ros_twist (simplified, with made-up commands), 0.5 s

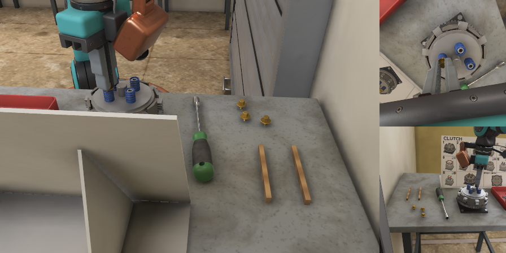R 576 163 116, 0 0 -100, -89 46 0, 9. Camera 1064 285 391, -79 2 -61, 3 100 0

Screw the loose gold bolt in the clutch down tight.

twist: {linear: {x: 0.001, y: -0.001, z: 0.000}, angular: {x: 0.00, y: 0.00, z: -2.05}}
gripper: {position: 0.000}
